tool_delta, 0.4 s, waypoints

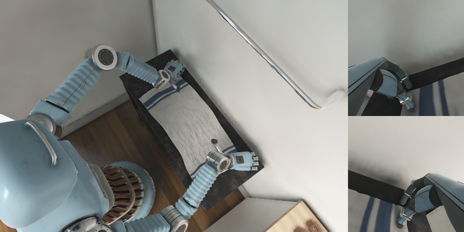R 334 997 146, 0 100 0, 100 0 10, 33, tips 16 64 127, 25 114 127, 7 114 127, -11 115 122, -27 117 106. L 28 997 624, 0 100 0, -46 0 -89, 34, tips 16 -64 127, 24 -114 127, 7 -114 127, -11 -115 122, -28 -117 106. Camera 1015, 0 94 35, 100 0 0

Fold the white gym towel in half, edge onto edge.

R503499501500500500485t500508499i500491500m500491500r500491500l500492500 L503501501499500499484t500492499i500509500m500509500r500509500l500509500
